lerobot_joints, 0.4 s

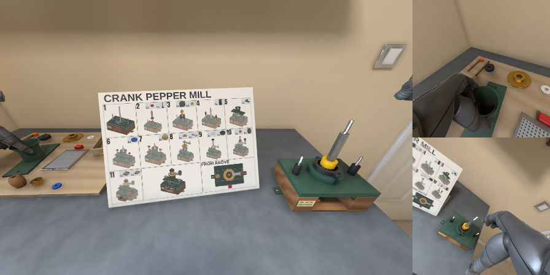R joints 158 62 -82 99 -78 111 -140, 400 -322 305, 0 0 -100, 100 0 0, 96, tips 15 -12 123, 21 106 124, 4 106 125, -13 107 122, -28 104 102. L joints 117 66 -89 54 73 -63 56, 649 631 67, 34 -22 -91, -53 -85 0, 38, tips 15 -11 124, 15 -83 125, 6 -44 74, -10 -40 66, -21 -39 59. Torso joints 133. Base. Head 0 17. Camera 215 1 367, 86 0 -52, 0 -100 0
{"right_j1.pos": 157.5, "right_j2.pos": 62.2, "right_j3.pos": -82.0, "right_j4.pos": 99.3, "right_j5.pos": -78.0, "right_j6.pos": 110.8, "right_j7.pos": -140.2, "right_grip.pos": 100, "right_thumb_x.pos": 15.0, "right_thumb_y.pos": -12.1, "right_thumb_z.pos": 123.1, "right_index_x.pos": 21.1, "right_index_y.pos": 105.7, "right_index_z.pos": 124.2, "right_middle_x.pos": 4.0, "right_middle_y.pos": 106.3, "right_middle_z.pos": 125.3, "right_ring_x.pos": -12.5, "right_ring_y.pos": 106.7, "right_ring_z.pos": 121.6, "right_little_x.pos": -28.1, "right_little_y.pos": 104.4, "right_little_z.pos": 102.2, "left_j1.pos": 116.7, "left_j2.pos": 65.6, "left_j3.pos": -88.5, "left_j4.pos": 54.4, "left_j5.pos": 72.9, "left_j6.pos": -62.6, "left_j7.pos": 56.3, "left_grip.pos": 39, "left_thumb_x.pos": 14.9, "left_thumb_y.pos": -10.7, "left_thumb_z.pos": 124.3, "left_index_x.pos": 15.0, "left_index_y.pos": -83.1, "left_index_z.pos": 125.4, "left_middle_x.pos": 6.3, "left_middle_y.pos": -43.9, "left_middle_z.pos": 73.5, "left_ring_x.pos": -10.0, "left_ring_y.pos": -40.3, "left_ring_z.pos": 65.6, "left_little_x.pos": -21.5, "left_little_y.pos": -39.3, "left_little_z.pos": 59.4, "t1.pos": 133.3, "forward.pos": 0.0, "left.pos": 0.0, "turn_left.pos": 0.0, "pan.pos": -0.1, "tilt.pos": 17.0}

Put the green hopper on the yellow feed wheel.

{"right_j1.pos": 157.6, "right_j2.pos": 62.3, "right_j3.pos": -82.0, "right_j4.pos": 99.4, "right_j5.pos": -77.9, "right_j6.pos": 110.8, "right_j7.pos": -140.2, "right_grip.pos": 100, "right_thumb_x.pos": 14.9, "right_thumb_y.pos": -12.0, "right_thumb_z.pos": 123.1, "right_index_x.pos": 21.1, "right_index_y.pos": 105.6, "right_index_z.pos": 124.3, "right_middle_x.pos": 3.9, "right_middle_y.pos": 106.3, "right_middle_z.pos": 125.3, "right_ring_x.pos": -12.6, "right_ring_y.pos": 106.7, "right_ring_z.pos": 121.6, "right_little_x.pos": -28.2, "right_little_y.pos": 104.3, "right_little_z.pos": 102.2, "left_j1.pos": 117.9, "left_j2.pos": 65.3, "left_j3.pos": -88.0, "left_j4.pos": 54.1, "left_j5.pos": 72.8, "left_j6.pos": -64.1, "left_j7.pos": 55.6, "left_grip.pos": 21, "left_thumb_x.pos": 17.0, "left_thumb_y.pos": -33.2, "left_thumb_z.pos": 121.3, "left_index_x.pos": 17.1, "left_index_y.pos": -60.6, "left_index_z.pos": 122.4, "left_middle_x.pos": 6.3, "left_middle_y.pos": -43.9, "left_middle_z.pos": 68.7, "left_ring_x.pos": -10.0, "left_ring_y.pos": -40.2, "left_ring_z.pos": 60.8, "left_little_x.pos": -20.5, "left_little_y.pos": -40.3, "left_little_z.pos": 55.1, "t1.pos": 133.4, "forward.pos": 0.0, "left.pos": -0.1, "turn_left.pos": 0.0, "pan.pos": 0.0, "tilt.pos": 17.2}
